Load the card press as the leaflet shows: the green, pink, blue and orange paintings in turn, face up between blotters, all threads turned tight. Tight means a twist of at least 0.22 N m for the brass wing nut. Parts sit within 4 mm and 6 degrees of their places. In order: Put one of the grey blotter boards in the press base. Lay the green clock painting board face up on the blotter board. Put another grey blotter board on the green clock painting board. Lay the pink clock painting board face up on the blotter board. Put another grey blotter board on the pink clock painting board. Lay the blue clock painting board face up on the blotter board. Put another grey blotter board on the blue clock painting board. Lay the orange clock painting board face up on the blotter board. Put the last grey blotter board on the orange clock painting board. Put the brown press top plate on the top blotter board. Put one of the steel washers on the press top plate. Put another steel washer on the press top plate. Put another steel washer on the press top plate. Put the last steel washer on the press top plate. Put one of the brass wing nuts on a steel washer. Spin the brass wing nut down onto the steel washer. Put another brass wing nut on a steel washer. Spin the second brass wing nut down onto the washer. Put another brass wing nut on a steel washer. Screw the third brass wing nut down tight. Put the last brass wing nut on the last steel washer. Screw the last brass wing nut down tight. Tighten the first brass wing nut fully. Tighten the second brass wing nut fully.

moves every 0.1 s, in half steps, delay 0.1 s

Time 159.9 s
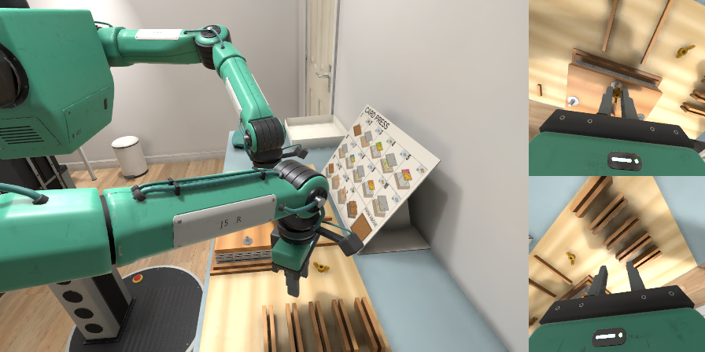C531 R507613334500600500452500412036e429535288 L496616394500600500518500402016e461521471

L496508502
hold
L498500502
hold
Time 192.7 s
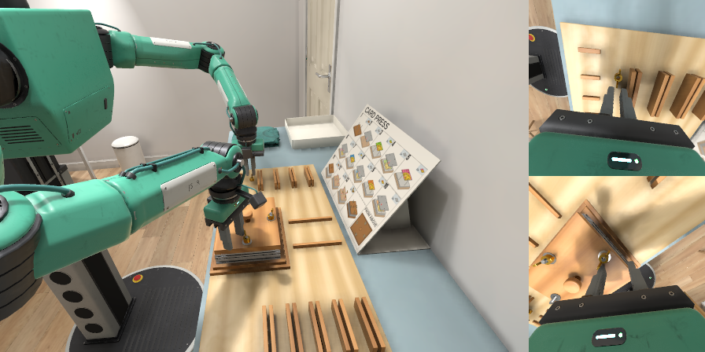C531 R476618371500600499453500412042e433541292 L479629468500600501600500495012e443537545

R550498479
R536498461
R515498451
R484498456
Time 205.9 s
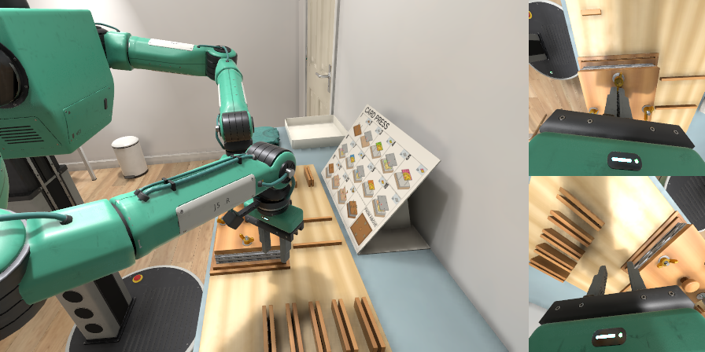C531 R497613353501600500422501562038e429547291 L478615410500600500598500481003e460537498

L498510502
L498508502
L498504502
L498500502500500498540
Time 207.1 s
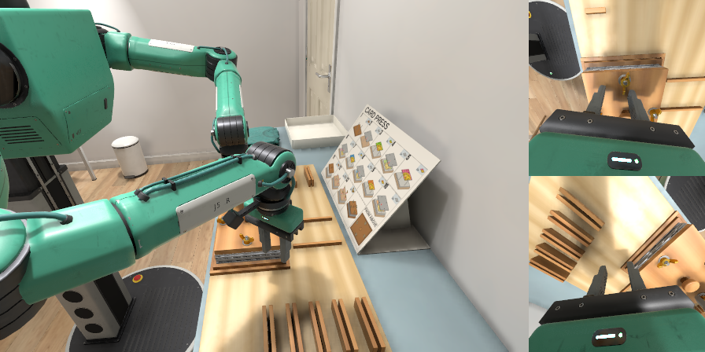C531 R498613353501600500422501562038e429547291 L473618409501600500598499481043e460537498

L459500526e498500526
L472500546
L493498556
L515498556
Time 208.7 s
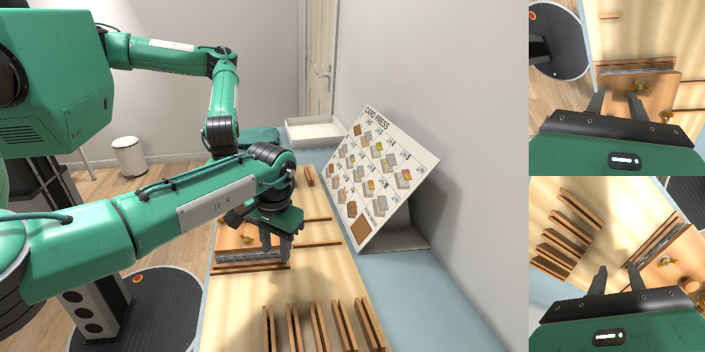C531 R498613353501600500422501562038e429547291 L468618414501600500598499480043e459537503

L519500552
L536498540
L545498512
L543498488
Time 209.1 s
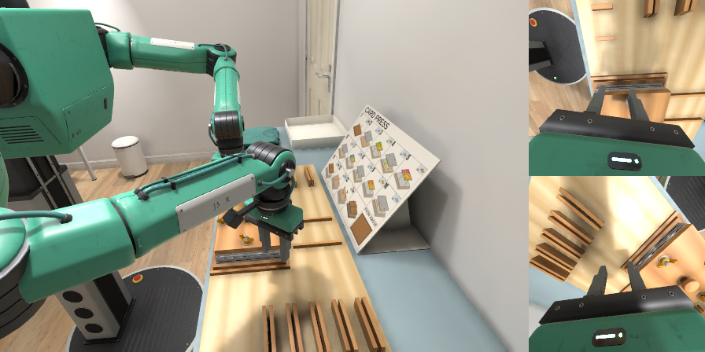C531 R498613353501600500422501562038e429547291 L473618422500600500598500480042e458536509

L528498462
L511498449
L485498446
L466498455
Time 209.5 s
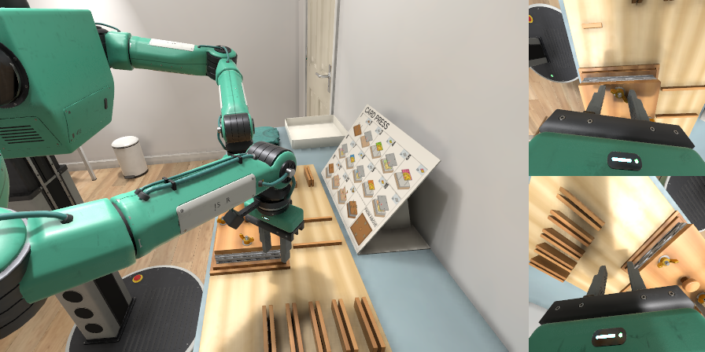C531 R498613353501600500422501562038e429547291 L478618414500600500598500481042e459537502

L454498480
L451500505
L461500532
L475500550e496492544
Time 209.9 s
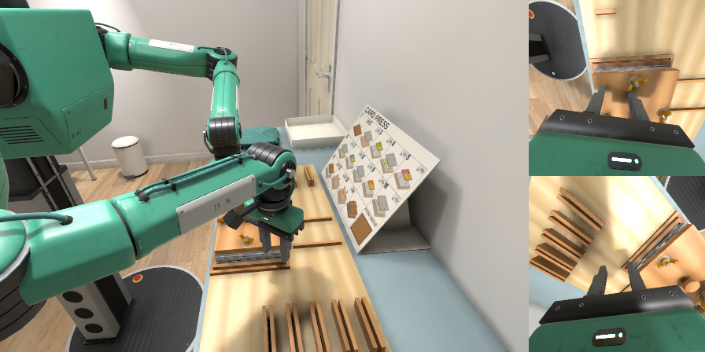C531 R498613352501600500422501562038e429547291 L469618412501600500598500480043e459538501

L500500558
L521498554
L537498536
L545498510
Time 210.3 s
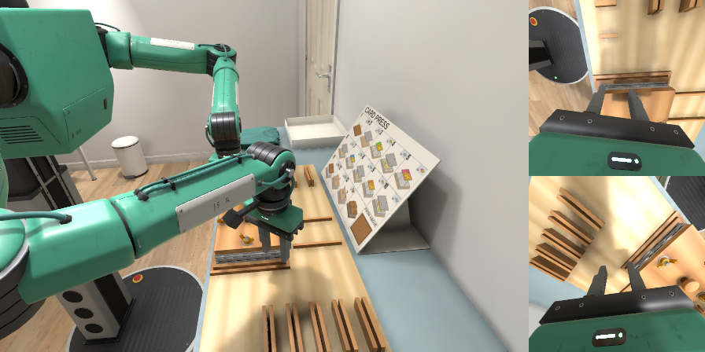C531 R497613353501600500422501562038e429547291 L470618421500600500598500480042e458536509

L540498482
L528498460
L507498448
L485498446
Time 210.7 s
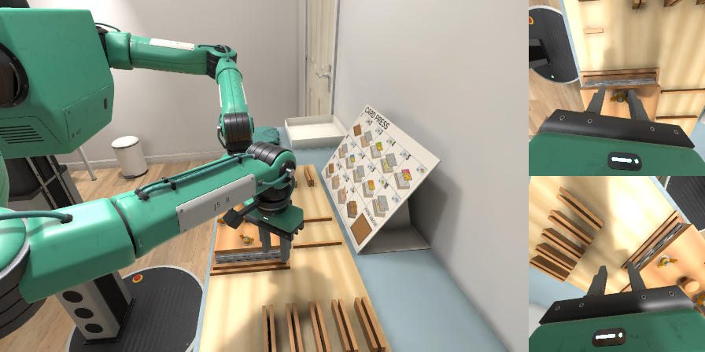C531 R498613353501600500422501562038e429547291 L478618415500600501598500481042e459537502

L464498456
L452498477
L451500509
L459500534
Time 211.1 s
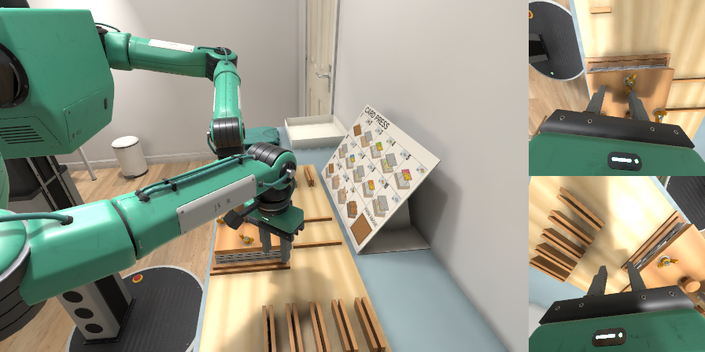C531 R498613352501600500422501562038e429547291 L471618410501600500598499481043e460538499

L479500552e496492546
L497500556
L504500541
L504500524
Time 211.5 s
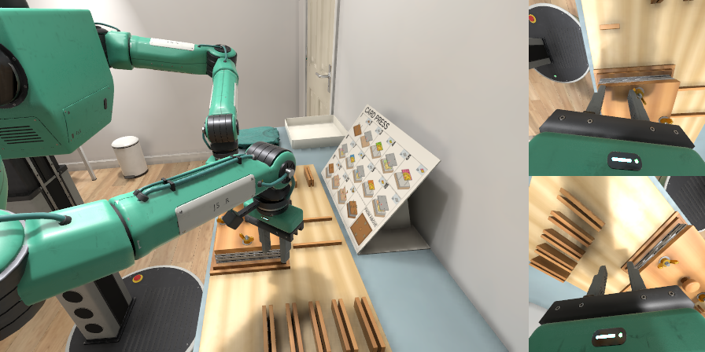C531 R497613352501600500422501562038e429547291 L468619418501600499598499480042e459536507

hold
hold
L500484504
L502470502
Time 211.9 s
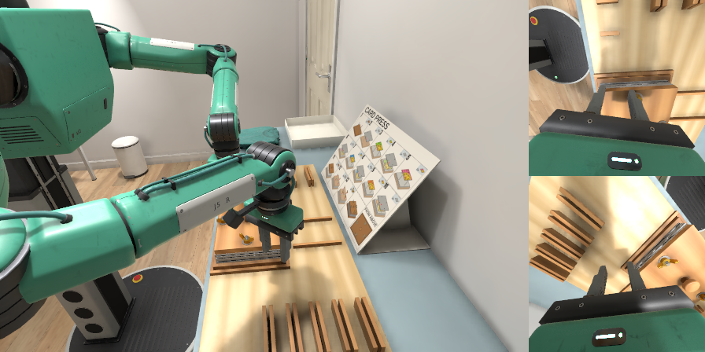C531 R498613353501600500422501562038e429547291 L469618420500600500598500480042e459536508

L510468497
L519476492
L532488485500502500500
L542498482500502500497
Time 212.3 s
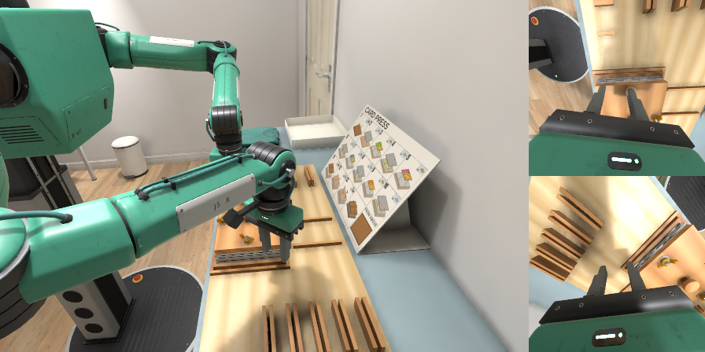C531 R498613353501600500422501562038e429547291 L472613418500600500598500480043e459534507

L536510485
L521518490500500498497
L508526497
L502528500498502498497
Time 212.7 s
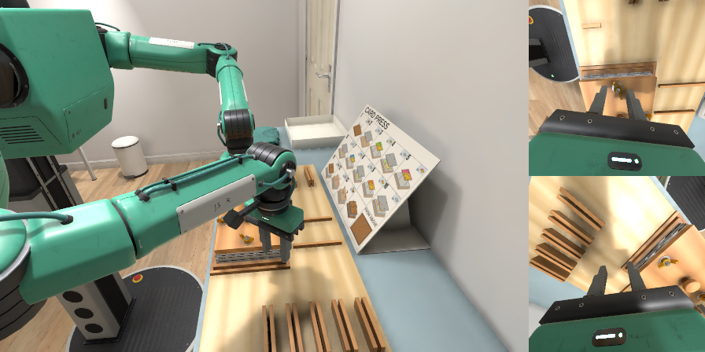C531 R498613353501600500422501562038e429547291 L479616415500600501598500479037e460535502

L498518502498520500500
L498506502500544500497
L498498502500572500500
L498498502500594500497e505482492
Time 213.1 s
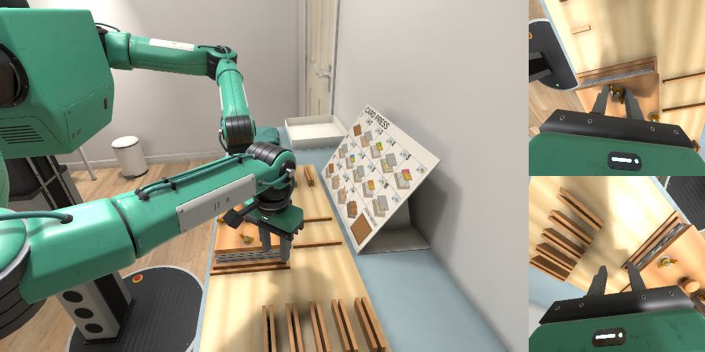C531 R498613353501600500422501562038e429547291 L479620415500600500591500459031e459537502

L498498502500604500500
L498498502500606500497
L498498502498606500500
L498498502498606500497
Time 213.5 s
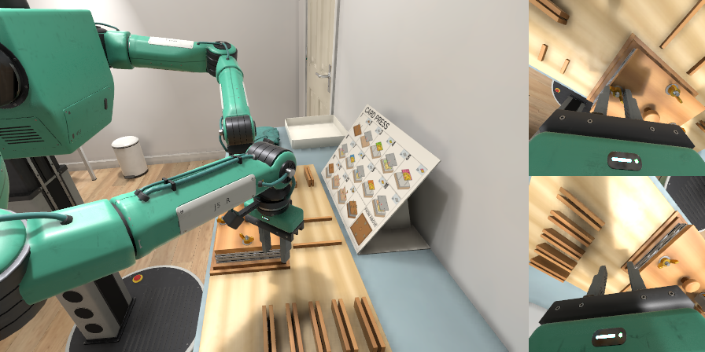C531 R498613353501600500422501562038e429547291 L479620415500600500539500408026e460534500

L496498502500606498500
L496498502500608498497
L496498502500608500500
L496498504500606500497e503486492
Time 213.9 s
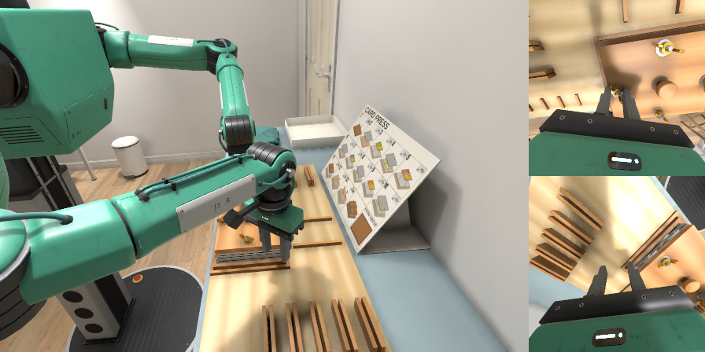C531 R498613352501600500422501562038e429547291 L479620415501600500454500411022e461531500

L496496504500606500500
L498496504500606500497
L498496504500606500500
L498496504500608500497
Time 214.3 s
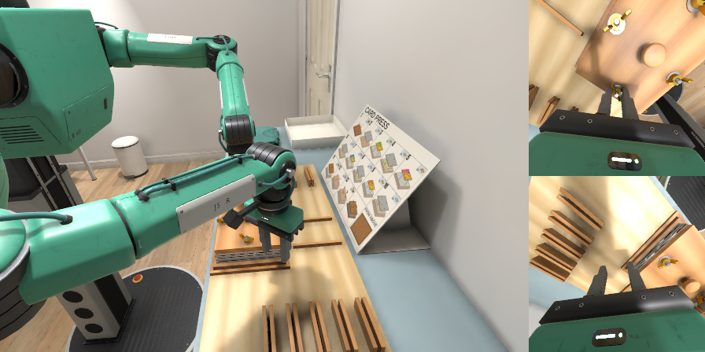C531 R498613352501600500422501562038e429547291 L479620415501600500405501468018e461529499

L498496504500608500500
L498496502500606500500
L498496502500606500500
L498496502500604500497
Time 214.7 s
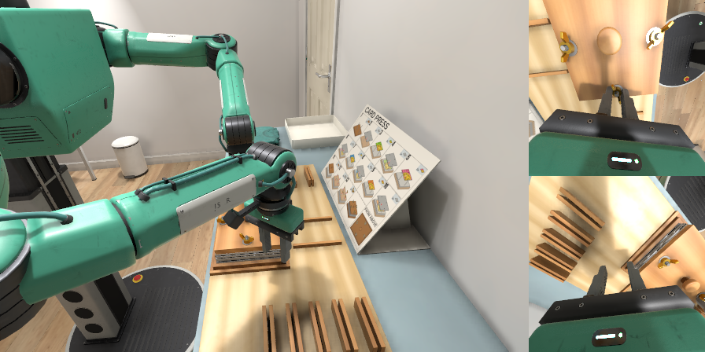C531 R498613353501600500422501562038e429547291 L479620415501600500410501543017e461528499

L498496502500586500500e503488490
Re506500505 L498496504500562500500
L498496504500534500500
hold
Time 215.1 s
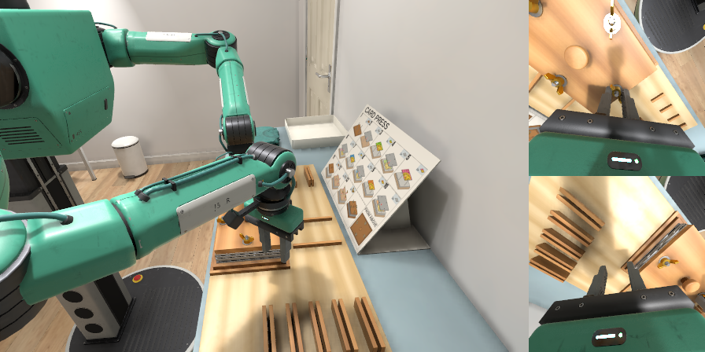C531 R498613353501600500422501562038e429547291 L479620415500600500437500578020e462526498

L496496502500506500497
hold
hold
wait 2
L496496502500506500518
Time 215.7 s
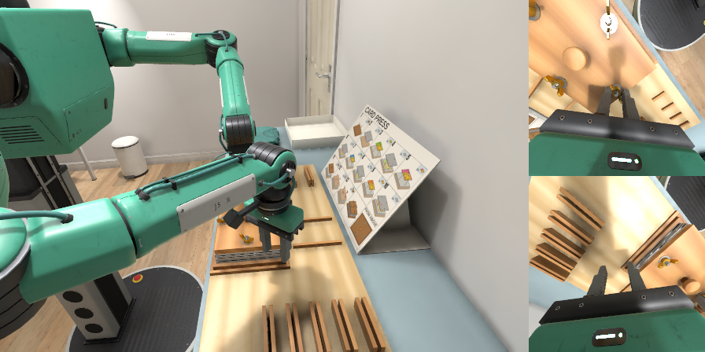C531 R498613353501600500422501562038e429546291 L479620415500600500438500578020e462525498

hold
hold
L500500502
hold
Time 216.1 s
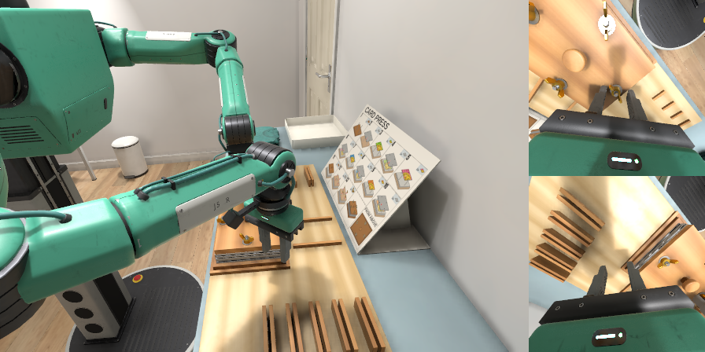C531 R498613353501600500422501562038e429546291 L479619415500600500440500580038e462525498

L498496502
L498486502500498500500
L498474504500494500500
L495466512500480500500
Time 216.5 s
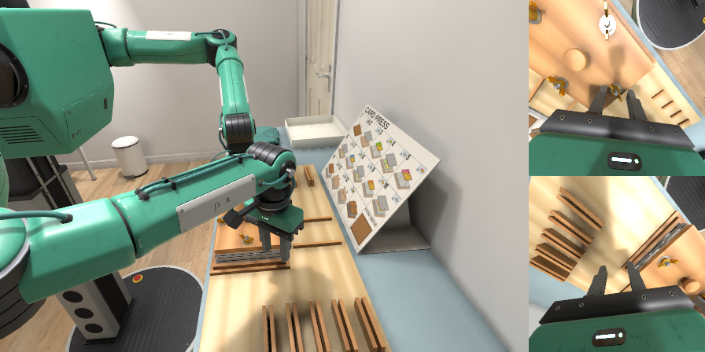C531 R498613353501600500422501562038e429546291 L479617415500600500439500579038e462524498

L490464521500458500500
R497496508500500500508 L487468533500436500500
R496492520 L484478543500416500500
R496488542 L481490548500402500500
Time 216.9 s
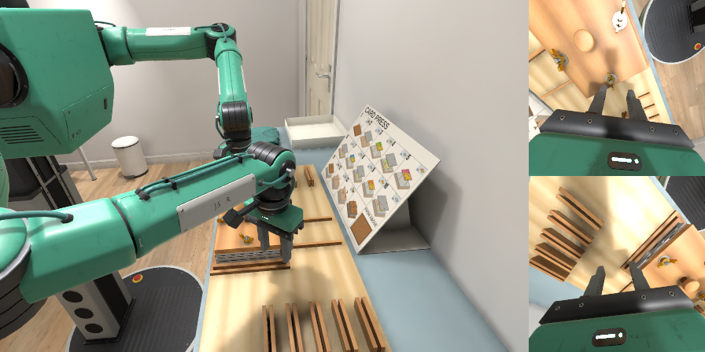C531 R497612354501600500422500562046e429547292 L477611421500600500411500546038e461520506

R496488568 L481496550500396500500
R495492594500498500500 L481498550500396500500
R493498612e554518565 L481500550500394500500
R493504618500498502500e555518574 L481502550500394500500
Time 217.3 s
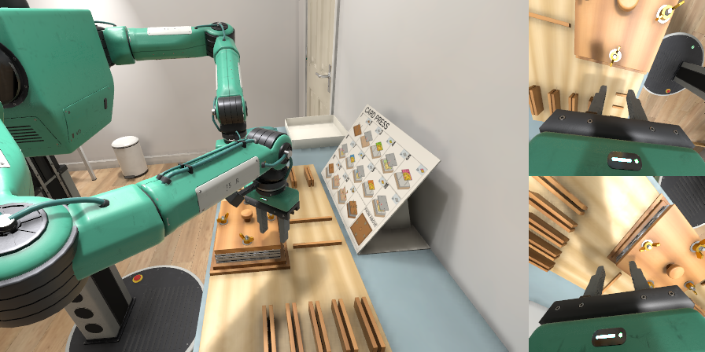C531 R497611369500600500421500562046e435549298 L473611430501600500402500481038e459520514

R491508612 L481504550500396500500
R493508592500498500500 L479504550500396500500
R494506566 L479504548500394500500
R496502540 L479504548500394500500e479512548
